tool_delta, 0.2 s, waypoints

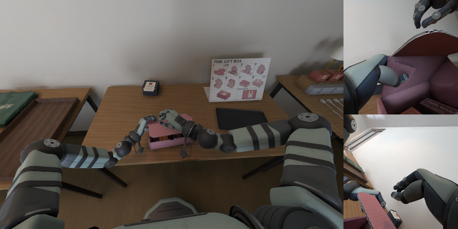R -49 401 311, -69 58 44, -47 -82 34, 5, tips 13 23 104, 17 40 105, 4 42 105, -11 42 102. L -77 508 380, 82 34 45, 6 74 -67, 4, tips 15 -32 103, 20 -49 105, 4 -49 104, -11 -50 101. Base. Camera 1454, 0 76 65, 100 0 0

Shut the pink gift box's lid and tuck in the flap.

R516508515500494502495t500507500i500501501m500500500r500500500 L500500500500500500496t498479491i497517493m500511494r500502499 B500500500
